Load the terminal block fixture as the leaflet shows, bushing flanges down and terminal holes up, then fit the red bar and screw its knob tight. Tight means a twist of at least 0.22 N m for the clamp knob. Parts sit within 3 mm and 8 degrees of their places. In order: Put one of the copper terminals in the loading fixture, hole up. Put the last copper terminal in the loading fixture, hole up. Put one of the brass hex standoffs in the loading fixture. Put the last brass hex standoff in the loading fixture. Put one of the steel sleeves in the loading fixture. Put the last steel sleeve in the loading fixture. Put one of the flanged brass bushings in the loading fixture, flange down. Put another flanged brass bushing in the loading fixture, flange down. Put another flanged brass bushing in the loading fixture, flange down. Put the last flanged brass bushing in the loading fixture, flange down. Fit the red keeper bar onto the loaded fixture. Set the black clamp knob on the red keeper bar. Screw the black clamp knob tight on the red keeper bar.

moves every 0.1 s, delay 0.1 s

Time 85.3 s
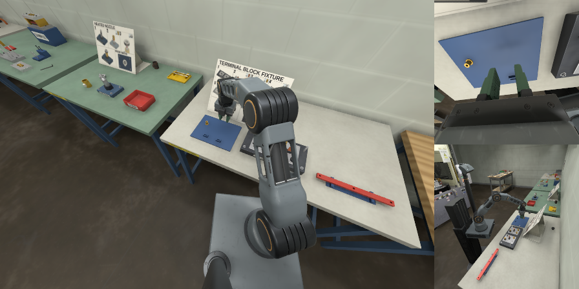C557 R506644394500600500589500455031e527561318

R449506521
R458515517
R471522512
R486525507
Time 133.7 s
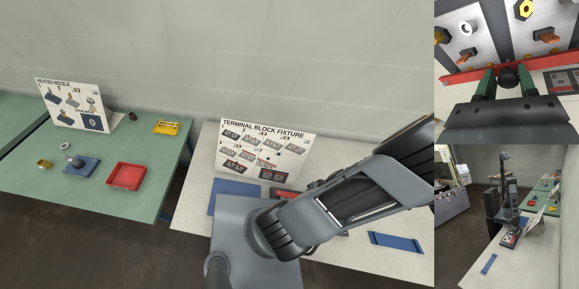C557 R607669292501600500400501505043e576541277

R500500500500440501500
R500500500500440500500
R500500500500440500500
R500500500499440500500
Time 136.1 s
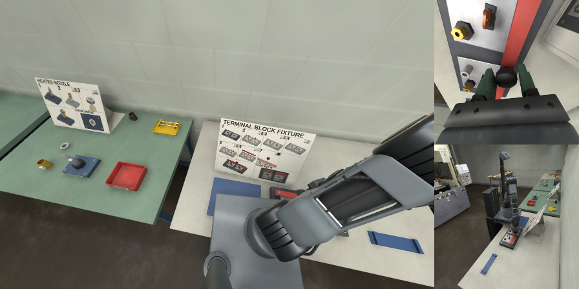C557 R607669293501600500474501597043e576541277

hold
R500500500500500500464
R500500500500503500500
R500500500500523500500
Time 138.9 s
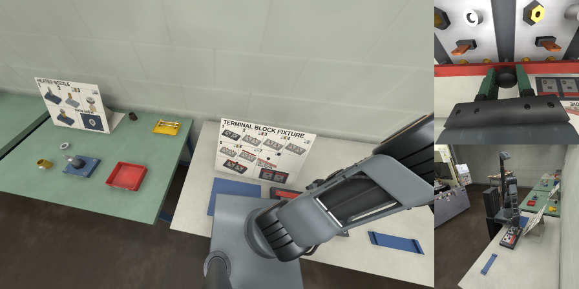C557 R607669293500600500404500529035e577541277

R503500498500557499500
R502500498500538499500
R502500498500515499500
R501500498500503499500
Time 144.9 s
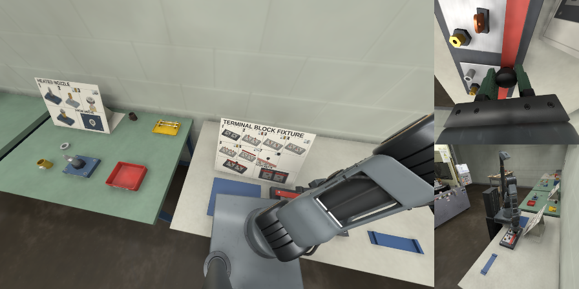C556 R607669292501600500510500599035e576541277

R500500501501560500500
R501500502501561499500
R501500502500560499500
R501500503501561499500
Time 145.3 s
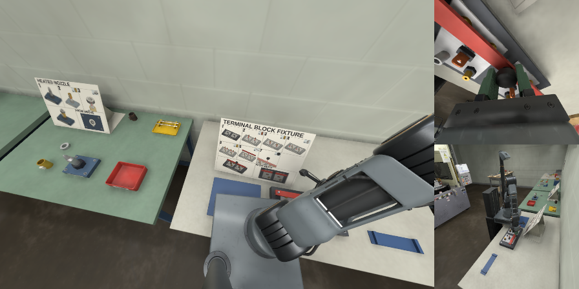C556 R607669292500600499584500555035e577541277

R502500503501561499500
R503500503501561499500
R503500504501560498500
R504500504500560498500
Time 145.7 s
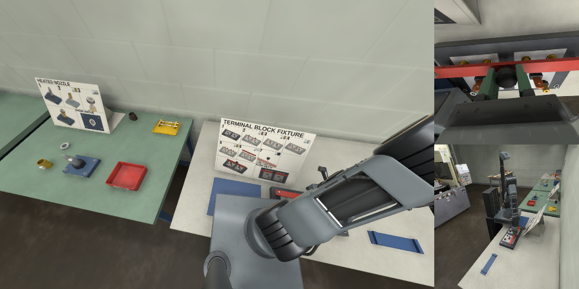C556 R606669292500600499595500468035e577541277

R505500504500561498500
R505500503500560498500
R506500503500560498500
R506500502500560498500
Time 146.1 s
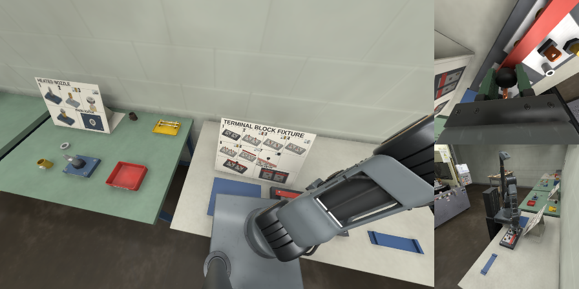C557 R606669292499600500534500406035e577541277

R506500501499560498500
R507500501499560498500
R506500500499561498500
R506500499499560499500
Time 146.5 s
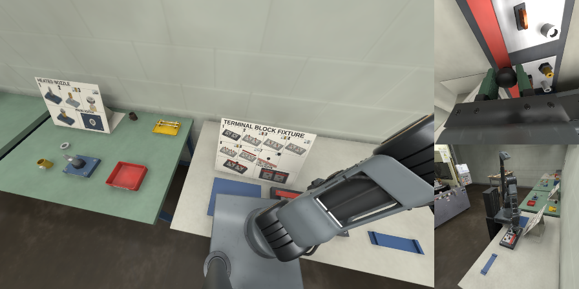C557 R606669292500600500448500415035e577541277

R506500499500560499500
R505500499500561499500
R505500498500560499500
R504500498500561499500
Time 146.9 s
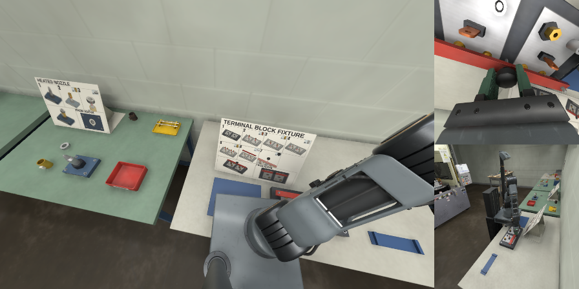C557 R606669293500600500401500487035e577541277

R504500498500560499500
R503500498500559499500
R502500498500547499500
R502500498500524499500
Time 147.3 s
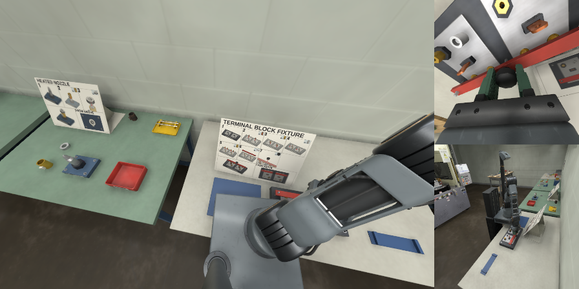C557 R607669293500600500426500568035e577541277

hold
hold
R500500500500500500500
hold
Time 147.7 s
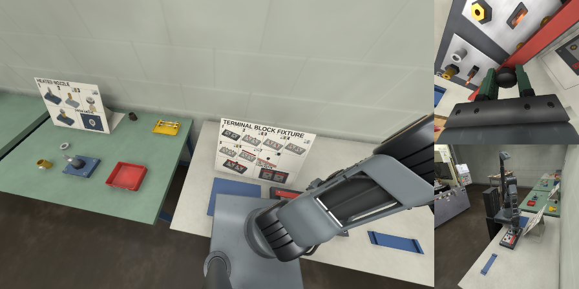C557 R607669293500600500435500576035e577541277

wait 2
R500500499500500500515
R500500499500500500508
hold
R500500500
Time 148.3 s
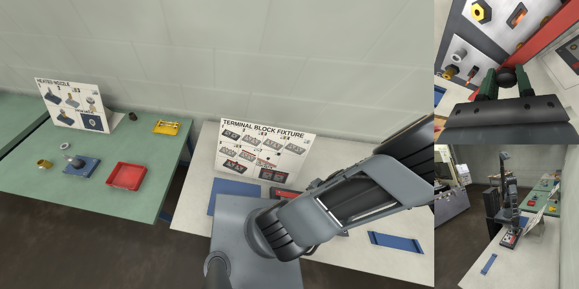C557 R607669293500600500435500576036e577541277

R500500500500498500500
R501500500500481499500
R501500499500459499500
R501500499499447500500
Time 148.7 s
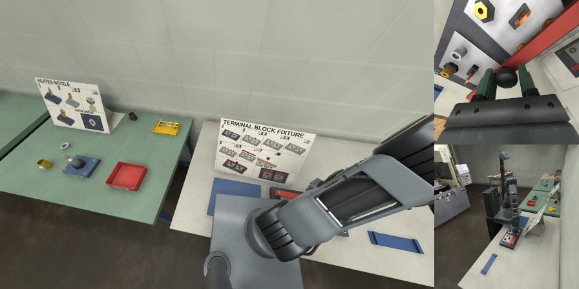C557 R607669293501600500421501562043e577541277

R500500500499445500500
R500500501500445500500
R500500500500444501500
R500500500499444501500
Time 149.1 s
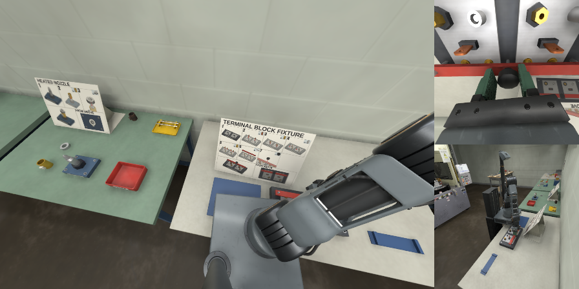C557 R607669293501600500401501484043e577541277

R500500500500444500500
R500500500500444500500
R500500499500445500500
R500500500499444500500
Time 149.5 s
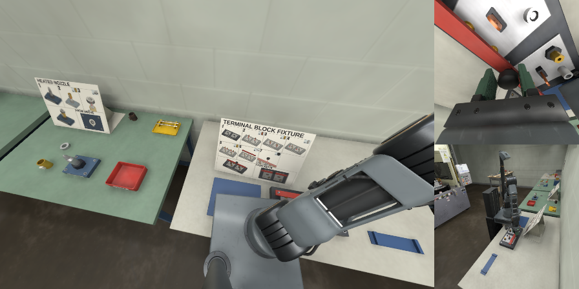C557 R607669293501600500445500416043e577541277

R500500500499444500500
R500500500500444501500
R500500500500444501500
R500500500499444500500
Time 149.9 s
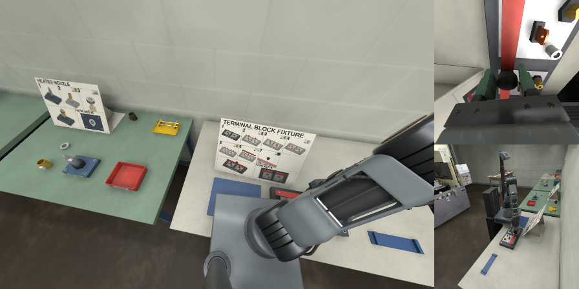C557 R607669292501600500525500403043e577541277

R500500500499444500500
R500500500500444500500
R500500500500445500500
R500500500499444500500
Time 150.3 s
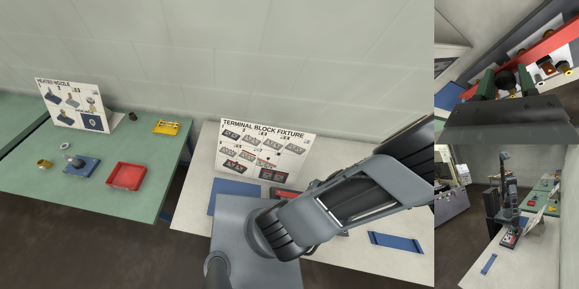C557 R607669292501600500588499453043e577541277

R500500500499444500500
R500500500500445501500
R500500500500444501500
R500500500500444500500
